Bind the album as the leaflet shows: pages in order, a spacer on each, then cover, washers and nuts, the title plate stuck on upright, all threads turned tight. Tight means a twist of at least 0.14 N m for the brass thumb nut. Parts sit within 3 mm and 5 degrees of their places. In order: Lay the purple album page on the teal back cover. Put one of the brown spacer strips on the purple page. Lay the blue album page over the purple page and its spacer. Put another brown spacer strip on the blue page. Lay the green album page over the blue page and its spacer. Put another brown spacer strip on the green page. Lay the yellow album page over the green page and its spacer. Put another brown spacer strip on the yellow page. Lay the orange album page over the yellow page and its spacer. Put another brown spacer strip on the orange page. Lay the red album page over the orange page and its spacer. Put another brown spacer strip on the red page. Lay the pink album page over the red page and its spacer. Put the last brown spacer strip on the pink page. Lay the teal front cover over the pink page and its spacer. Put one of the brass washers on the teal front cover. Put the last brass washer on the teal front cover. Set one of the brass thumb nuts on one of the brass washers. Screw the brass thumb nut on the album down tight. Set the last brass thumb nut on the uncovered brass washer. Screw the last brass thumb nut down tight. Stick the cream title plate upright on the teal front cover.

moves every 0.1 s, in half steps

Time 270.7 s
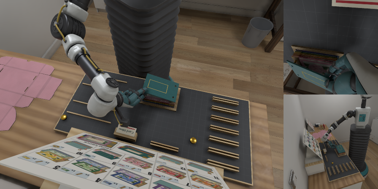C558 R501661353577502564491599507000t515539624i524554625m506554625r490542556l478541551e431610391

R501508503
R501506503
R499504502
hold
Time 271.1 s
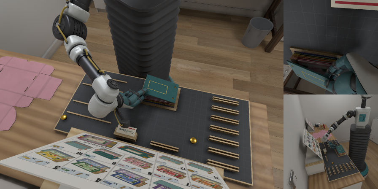C558 R501663353577502564491599507000t515539624i524554625m506554625r490542556l478541551e433611392

hold
hold
Rt501510497i498494497m500496498r499501500
hold
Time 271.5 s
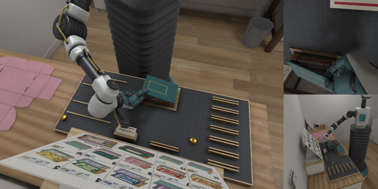C558 R501663352577502564491599507000t515539625i523554625m507553625r490543556l478541551e433612392

hold
R502498501
hold
R502498501501500503500
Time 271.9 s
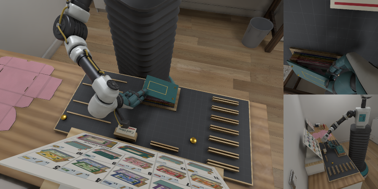C558 R501663352577502564491599507000t515539625i523554625m507553625r489543556l478541551e433612392

R501500503
R503500503501500503500
hold
hold
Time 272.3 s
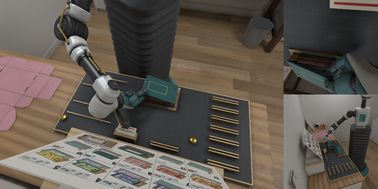C558 R501663352577503564489599508000t515539625i523554625m507553625r489543556l478541551e433612392

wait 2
R501496503495500507500t500506498i500497499m500498499
R503496503489500513500t500501500i500499500m500499500
R501494503482500521500t500498500i500502500m500502500
R500494504478500524500t500496500i500504500m500504500
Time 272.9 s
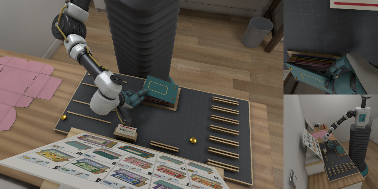C558 R501664353576510564483599504001t515538625i524554625m507554626r489543556l478541551e431611392

R498494506477500528500t500494500i500507500m500508500r500499502l500499501
R492496510478500526500t500496500r500500504l501497503
R484498509481500523500m500503500r500499505l501498505
R477498511485500518500i500500501m499502500r500499503
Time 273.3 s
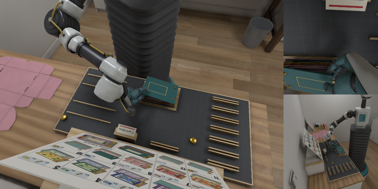C558 R499664354572535560465593488013t515533625i523561625m507560625r490542560l479539554e426607393

R471496510491500512500i500499500r501497504
R468490511493500508500i500499500r500498503l500500502
R469480508496500505500r500499503
R471468504497500503500r500500502l500500502
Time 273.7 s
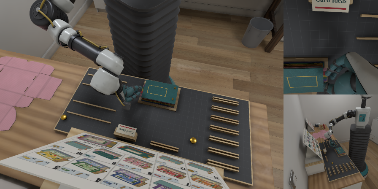C558 R493663355569543558459590483013t515533625i523561626m506561625r490540564l478539557e418596392

R477462500r500500502l501500502
R484464498
R492476499
Rl500500501
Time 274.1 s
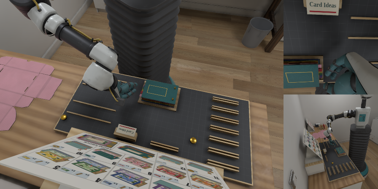C558 R489657355569544558458589482013t515533625i523561626m506561625r490540566l479539559e415577385

hold
hold
hold
R502496501t500495501i500507502m500496498
Rt499482502i498521503m499486485
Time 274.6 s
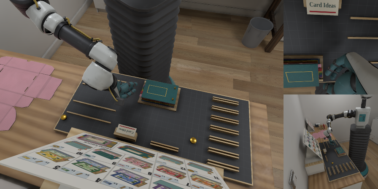C558 R489657355569543558459589483017t515530625i524565627m506559623r490540566l478539560e415576385

Rt499467501i495534501m499482468
Rt500463498i495535497m501489459
Rt501473496i494523495m501498468
Rm501501483
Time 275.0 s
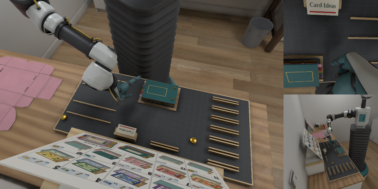C558 R489657355569543558459589483068t515491624i517603625m506544578r490540566l479539560e415576385

Rm500500493
hold
Rt500505501i499494501m500500499
R501498492493494502500t500511501i499489501
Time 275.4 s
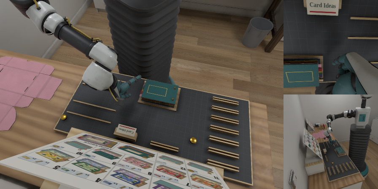C558 R489657355569543558459589482066t515491624i515601625m506544574r490540566l478539560e415576385

R500500483486488503500t500514501i500487501
R499500474479480505500t500512497i500487493
R500500472476476506500t500510491i500487486
R501498475473472509500t501512483i501488484
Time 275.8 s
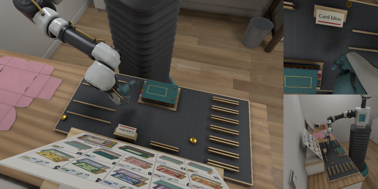C558 R488658350559554560459584465039t516508619i515581615m506544574r490540566l479539560e416584387

R501498479472472513500t500509486i501490490
R503494482469472514500t500512491i501490496
R503492482469472514500t500511497i501491499
R503492475468472511500t501510499
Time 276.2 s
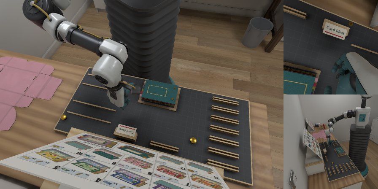C558 R488658346542570557461571441019t516523607i517569608m506544574r490540566l479539560e418592389

R501496468469472508500t501502499
R500500461470470506500i500498500
R497506456472468507500t500498500i500499500
R496506458472468507500t500503500
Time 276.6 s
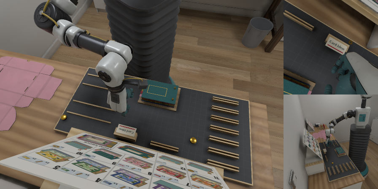C558 R486659337527582549473556422017t517524606i517567608m506544574r490540566l479539560e422601392

R496506466473470509500t500504499i501495498m500500499l500500499
R496496477470472512500t500503500i500499500m500500501l501500500
R496488488469474514500i500501500m500500501
R500478496467474515500
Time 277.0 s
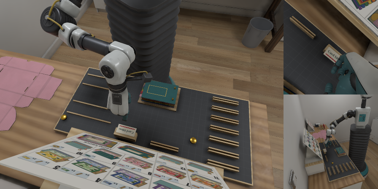C558 R485659332512592536485538409013t517527606i517567608m506544575r490540566l479539559e424606394

R501476498467476513500
R503478493469476510500
R500486483469474508500
R492504465473470505500
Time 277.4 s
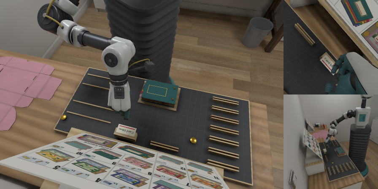C558 R484656329501599517500517401013t517527606i517567608m506544575r490540566l479539559e421605397

R481526448476470502500
R465544434483474500500
R455558427486478497500
R443562425488482498500
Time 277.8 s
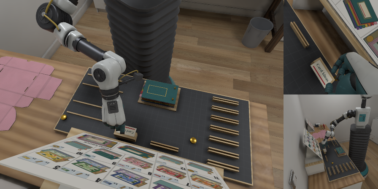C558 R478663318499600507515507401013t517527606i517567608m506544575r490540566l479539559e419605398

R437562429490486498500
R443550442490490498500
R456538458493492497500
R474520478
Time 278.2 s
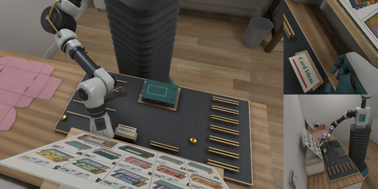C558 R467674306500600501524501403013t517527606i517567608m506544575r490540566l479539559e422608398

hold
hold
hold
R502508501
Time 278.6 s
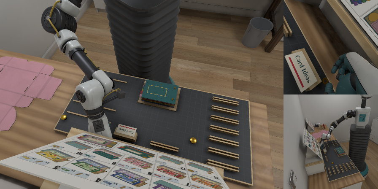C558 R465675305500600500524500403013t517527606i517567608m506544575r490540566l479539559e422608398

R502520501
R502528501
R500528500
R502524501
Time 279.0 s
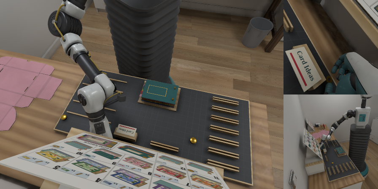C558 R465681305500600500524500403013t517527606i517567608m506544575r490540566l479539559e426613400

R502516501
R501506503
hold
hold
R501502503502502501500t500505500i500496501
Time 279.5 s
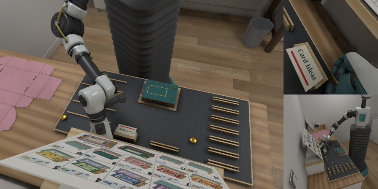C558 R465682304500600500524500403013t517527606i517567607m506544575r490540566l479539559e427614400

hold
Rt501504500
Ri501495500
Rt500501500
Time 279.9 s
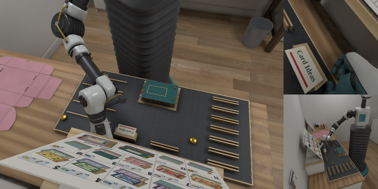C558 R466682304500600500524500403007t518532606i518565608m506544575r490540566l479539559e428615400

Rt500501500i501495500
Rt500502500i500496500
Rt500503500i500495500
hold
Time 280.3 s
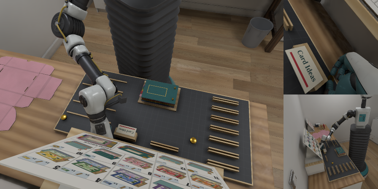C558 R466682304500600500524500403004t517533607i518561608m506544575r490540566l479539559e428615400

Rt500500499i500499499m500500499
Rt501502498i501497498m500500497r500501498l500501498
Rr500500497l500500497
Ri500496499m500500497r500500497
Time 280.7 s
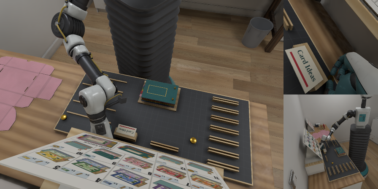C558 R466682304500600500524500403004t518533606i518561607m506544572r490540564l479539557e428615400

Ri500496499m500500497r500500497l501500498
Rt500503499m500500497r500500497l501501498
Rm500500497r500500497l501501498
Rm500500497r500500497l500500498
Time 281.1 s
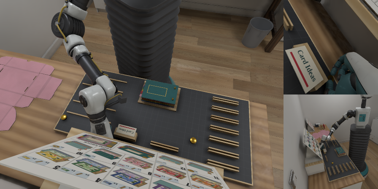C558 R466682304500600500524500403004t518533606i518561607m506544568r490540561l479540555e428615400

hold
R499498504m500500497r500501498l500501498
R499492504
R500480504
R503464503m500501499r500501499
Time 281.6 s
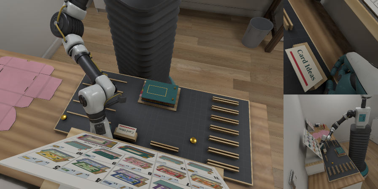C558 R465681305500600501523501403004t518533606i518561607m506544565r490541558l479541552e427614400

R512448507500498500500
R524438515500496500500
R543430527500492500500
R563430538499490502500
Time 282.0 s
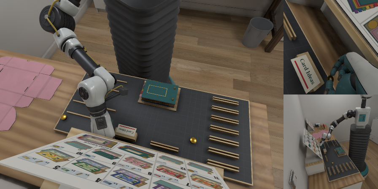C558 R469672308500600501525501403005t518533606i518561607m506545564r490542557l479541552e420606398

R579422545497486503500
R584424555496482505500
R582452565499480504500
R581472564500474504500
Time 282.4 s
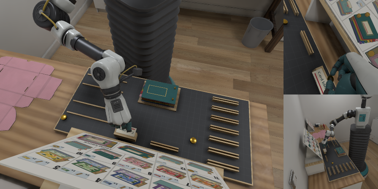C558 R482660316499600499534499406005t518533606i518561607m506545564r490542557l479541552e418603398

R582490561501468503500
R582504556502464501500
R580510555502462501500
R576508558503460499500
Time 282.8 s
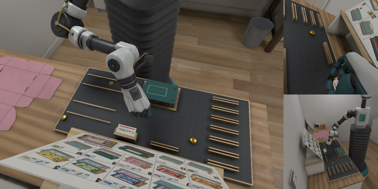C558 R499659328498600499555500417005t518533606i518561607m506545564r490542557l479541552e428617404

R577498563501458498500
R575488569501458498500
R576484571501460498500
R578486570501460498500
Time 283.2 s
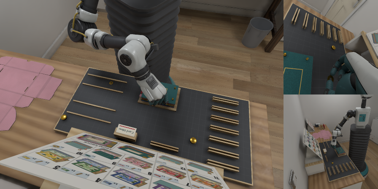C558 R512658339499600499574500433005t518533606i518561607m506545564r490542557l479541552e439628410

R579494568501460498500
R581504564501460498500
R573516562503462499500
R561524559503464499500
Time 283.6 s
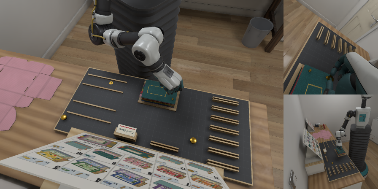C558 R529659353500600499590499457005t518533606i518561607m506545564r490542557l479541552e457637418

R545526551502470501500
R529524536502478501500
R516516521502488501500
hold
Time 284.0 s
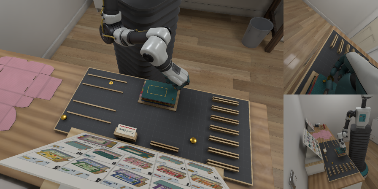C558 R535664361500600500596500472005t518533606i518561607m506545564r490542557l479541552e465640424

hold
hold
R501504503
R501512503
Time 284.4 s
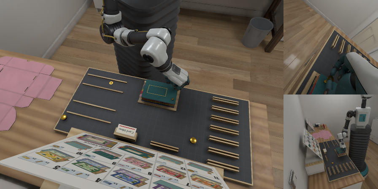C558 R536665361500600500596500472005t518533606i518561607m506545564r490542557l479541552e465640424

R501520503
R499520502501500503500
R499516502
R502510501
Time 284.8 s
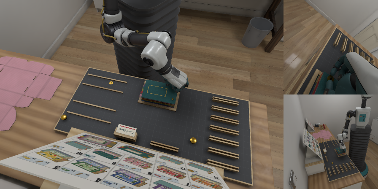C558 R535669361499600501596501472005t518533606i518561607m506545564r490542557l479541552e466641426

R502508501
R502506501
R499504502
hold
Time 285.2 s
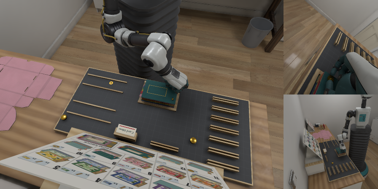C558 R535670361499600501596501472005t518533606i518561607m506545564r490542557l479541552e466641426

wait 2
R502498501
R502500501
R502502501502500501500
R502504501
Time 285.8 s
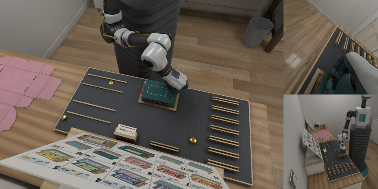C558 R535671361499600502596502472005t518533606i518561607m506545564r490542557l479541552e466641426

R502502501502500501500
hold
hold
Rt500503499
Rt500501500i500499500
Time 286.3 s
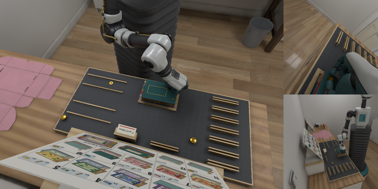C558 R535671361499600502596502472005t518533607i518561607m506545564r490542557l479541552e466641426

Rt500499500i500501500
Rt500496501i500504500
Rt500494501i499506500
Rm500499505r500500503l500500502
